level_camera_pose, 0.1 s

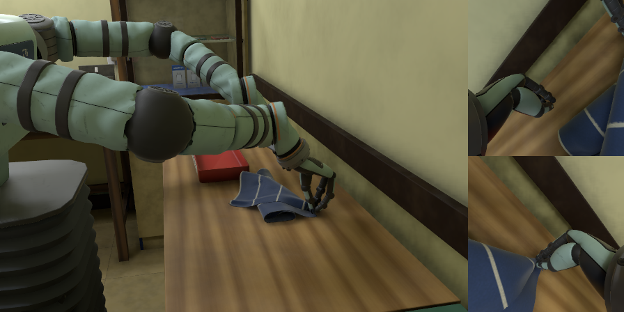R 153 371 767, 0 100 0, 99 0 15, 0, tips 12 31 105, 20 38 104, 4 39 106. L 113 353 950, 0 100 0, -99 0 -15, 0, tips 11 -37 102, 20 -44 106, 2 -45 106. Base. Camera 1191, -1 32 95, 100 3 0
R538593442500600500599500515000t500500500i500500500m500500500 L528588487500600500401500485000t500500500i500500500m500500500 B500500500

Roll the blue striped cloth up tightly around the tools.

Rt502519493i496491496m500494496 L523584485500600500401500485026t500518501i501485501m500486500
